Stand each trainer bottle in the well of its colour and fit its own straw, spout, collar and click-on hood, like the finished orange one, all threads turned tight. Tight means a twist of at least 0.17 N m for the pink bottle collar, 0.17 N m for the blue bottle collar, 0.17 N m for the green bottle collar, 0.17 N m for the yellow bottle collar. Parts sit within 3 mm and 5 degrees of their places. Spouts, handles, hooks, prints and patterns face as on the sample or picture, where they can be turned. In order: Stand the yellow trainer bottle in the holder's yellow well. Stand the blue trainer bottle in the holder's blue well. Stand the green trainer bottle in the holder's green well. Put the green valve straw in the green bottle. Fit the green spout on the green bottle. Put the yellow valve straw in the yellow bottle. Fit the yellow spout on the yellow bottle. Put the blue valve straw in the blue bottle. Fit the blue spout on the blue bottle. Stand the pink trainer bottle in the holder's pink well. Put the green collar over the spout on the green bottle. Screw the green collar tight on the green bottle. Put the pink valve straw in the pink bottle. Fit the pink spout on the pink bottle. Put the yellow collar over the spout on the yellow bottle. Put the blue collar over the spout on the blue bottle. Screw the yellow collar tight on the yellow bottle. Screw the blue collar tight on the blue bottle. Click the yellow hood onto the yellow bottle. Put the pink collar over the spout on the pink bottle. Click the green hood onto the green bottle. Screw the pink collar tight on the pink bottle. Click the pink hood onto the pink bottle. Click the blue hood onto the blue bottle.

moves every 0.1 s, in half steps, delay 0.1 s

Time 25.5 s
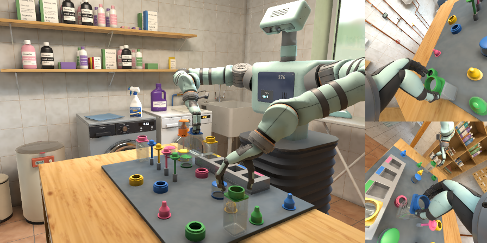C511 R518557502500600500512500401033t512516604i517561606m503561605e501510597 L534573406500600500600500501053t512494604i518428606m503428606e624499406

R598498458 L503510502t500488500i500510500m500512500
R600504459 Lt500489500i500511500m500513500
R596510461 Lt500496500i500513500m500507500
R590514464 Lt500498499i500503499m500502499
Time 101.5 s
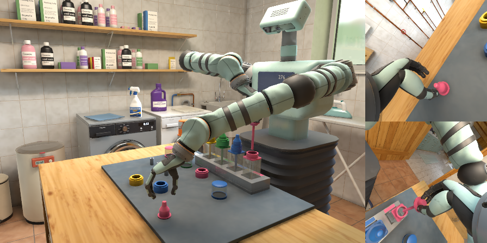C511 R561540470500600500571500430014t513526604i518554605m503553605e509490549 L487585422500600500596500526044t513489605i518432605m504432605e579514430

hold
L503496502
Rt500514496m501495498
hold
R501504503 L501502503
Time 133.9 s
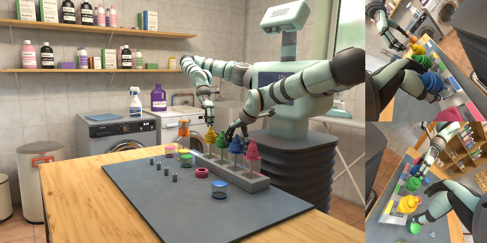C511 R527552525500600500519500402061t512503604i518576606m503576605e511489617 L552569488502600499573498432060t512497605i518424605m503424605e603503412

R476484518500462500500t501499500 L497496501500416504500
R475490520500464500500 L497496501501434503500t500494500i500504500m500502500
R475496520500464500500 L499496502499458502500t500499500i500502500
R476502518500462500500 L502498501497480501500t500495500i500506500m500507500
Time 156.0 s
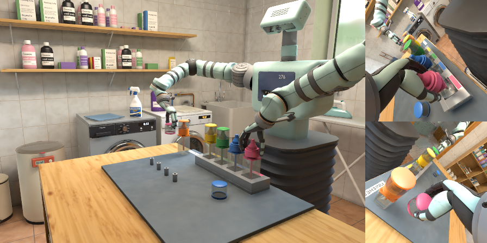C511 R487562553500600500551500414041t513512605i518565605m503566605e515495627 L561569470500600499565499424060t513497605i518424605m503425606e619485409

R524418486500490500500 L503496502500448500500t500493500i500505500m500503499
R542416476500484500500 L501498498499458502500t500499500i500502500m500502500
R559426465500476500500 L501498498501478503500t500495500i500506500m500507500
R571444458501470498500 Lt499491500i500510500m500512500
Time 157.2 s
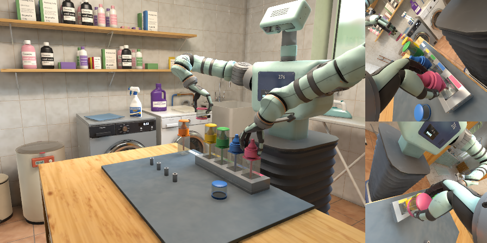C511 R524544531500600500589500454041t513512605i518565605m503566605e507490610 L561569470500600499540499408044t514489605i518432605m503433605e618490408

R524512486500490500500 L504498500500596500500
R512504495 L502498501501600498500
L502496501500600500500
Rt501528493i499482496m501490498 L502496501500602500500e421508533
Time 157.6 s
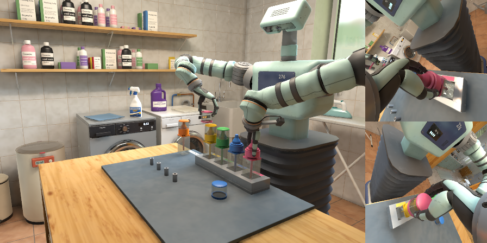C511 R527546529500600500591500458041t513512605i518565605m503566605e506491607 L561569470500600501466501406044t514489605i517432605m503433605e606498411

L502498501498602499500
L502498501497600501500
L500498500497600501500
L501498498497600501500
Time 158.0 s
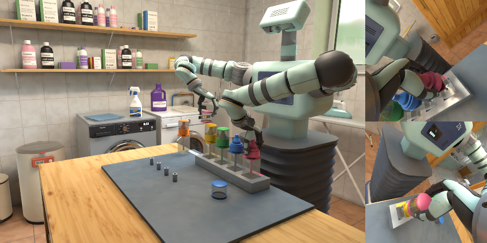C511 R527546529500600500591500458041t512512605i517565605m503566605e506491608 L561569470500600501410501457044t514490605i517433605m503433605e590499419

L503498499497600501500e446484545
L502498501497600501500t499472494m501511498
L500496500497596501500
L501496498499584502500
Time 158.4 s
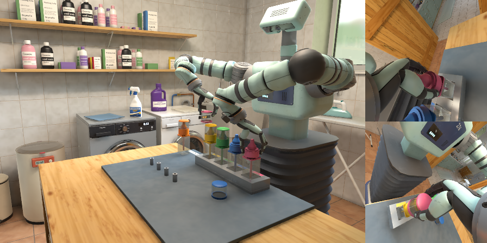C511 R527546529500600500591500458041t512512605i517565605m503566605e506491608 L561569470501600500405500532044t513490605i517433605m503433605e580497428

L503498499499568502500
L503498499499552502500
L502498501499540502500
L502498501500538500500
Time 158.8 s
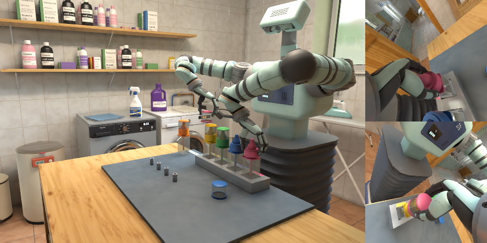C511 R527546529500600500591500458041t512512605i517565605m503566605e506491608 L561569470500600500427500569044t513490605i517433605m503434605e578498431

L502498501500538500500
L502498501500538500500
L500498500500534500500
hold
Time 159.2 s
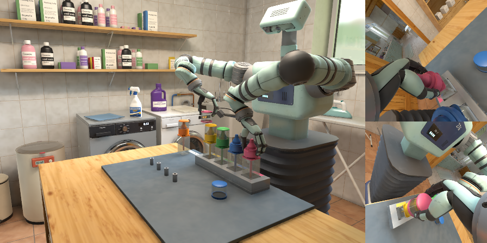C511 R527546529500600500591500458041t512512605i517565605m503566605e506491608 L561569470501600500449500586043t516490605i517433605m502434605e577498431

L503498499499506502500
Lt495472493
hold
hold
Lt495474494i501517497m501509498
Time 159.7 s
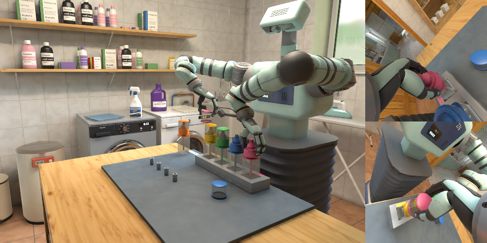C511 R527546529500600500591500458041t512512605i517565605m503566605e506491608 L561569470500600499450501587043t516490605i517433605m502435605e577498431

Rt502526494i500483496m501491498 Lt497488498i500508499m501504499
Rt502525494 Lt500501500i500499500m500499500
Rt502524495i500484497 L502498501502498501500t500501500
Rt502523495i499485497m500492498 L503498499502476501500t500501500i500498500m500498500
L503498499500450500500t499501500i500498500m500498500
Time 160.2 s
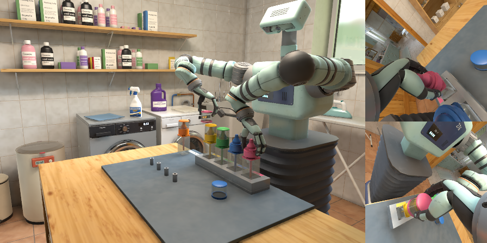C511 R527546529500600500591500458041t512511605i518565605m504566605e506491608 L561569470500600500444500583048t517493605i517431605m502433605e578498431

L503498499500424500500t500503500i500496500m500496500
Rt502522495i499486497 L504496498500404500500t498507500i500492500m501491500
L504496498500396500500t497505500i501495500m501493500
L504498498502394501500
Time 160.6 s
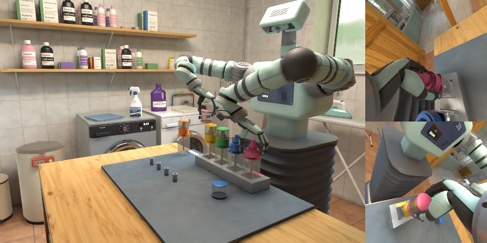C511 R527546529500600500591500458042t512511604i517565605m504566605e506491608 L561569470500600500404500527060t515498605i517424605m503425605e580496428

L505498499502394501500t498500500
L504498500500394500500t499499500
L504498500500396500500
L506498501502396501500e569502452
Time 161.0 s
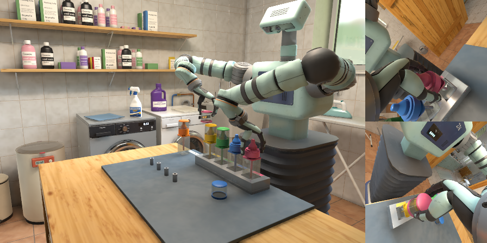C511 R527546529500600500591500458042t513511604i517565605m504566605e506491608 L561569470500600499415500448060t513498605i518424605m503424605e591498419

L506498501502394501500
L504498500502394501500
L503496502500396500500e576486468
R503498499 L503496502500400500500
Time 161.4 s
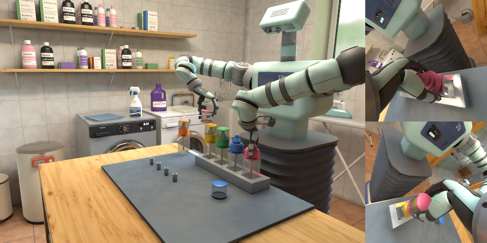C511 R527546529500600500591500458042t513511604i517565605m504566605e506492608 L561569470501600500481500402060t513497605i518424605m503424605e608496410

R508492491 L503496502501420503500
R515486478500498500500 L502496504501444503500e534478494
R526482459500496500500 L502486504502472501500
R537480440500494500500 L500474500500492500500
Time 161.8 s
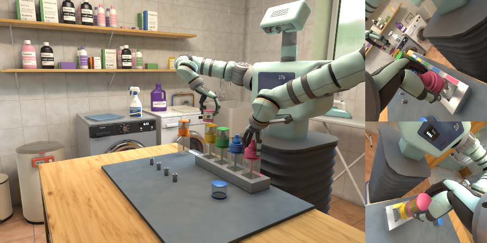C511 R531544523500600500591500459042t513511604i517565605m504566605e504491602 L561568470500600500526500403060t513497605i518424605m503424605e617491408

R545482427500494500500 L492458493500496500500
R552486419500494500500 L482448487500494500500t500502500i500498500m500498500
R554492418497492501500e494496402 L460468477500492500500
R553498417497492501500e502494402 L441498466500486500500
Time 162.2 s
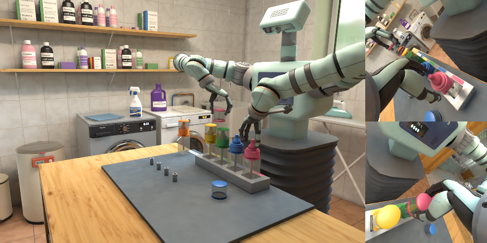C511 R541541506500600501594500465042t513511604i517565605m504566605e501490581 L556560467500600500531500405063t513498605i518423605m503423605e617488409

R553502417498494499500 L434526462500484500500
R552508419498494499500 L433548464499484502500
R550510418497492501500 L437558466499484502500e459540506
R551512421497492501500 L443564467499484502500e457540510
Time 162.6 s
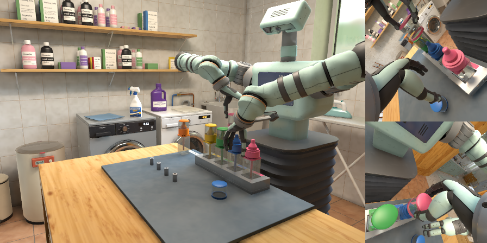C511 R552543487500600501595500470042t513511604i517565605m504566605e505491559 L541569458501600501542500409064t513499605i518423605m503422605e609495410

R549514427498494499500 L452564472499486502500
R542514436498496499500 L461560480499490502500
R529508454497496501500 L473544487499494502500
R518506473 L485528494497496501500
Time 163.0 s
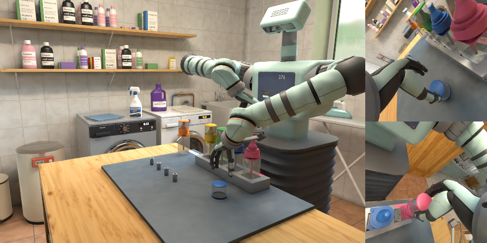C511 R561546472500600501597500474042t513511604i517565605m504566605e512495543 L532582453501600501549501413064t513499605i518423605m503422605e603504412

R510502490 L496512500
L500502504
R500496504 L501498505499500502500
hold
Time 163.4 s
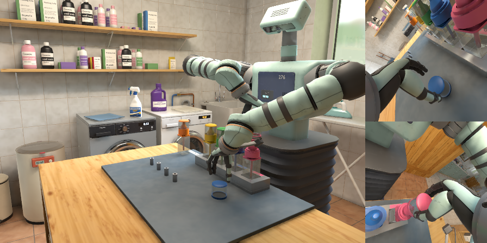C511 R562547470500600500597500474042t513511604i517565605m504566605e513495541 L531584453500600500550500413064t513499605i518423605m503422605e602506412

hold
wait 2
R500498504 L501496503
R499498509 L498496503
hold
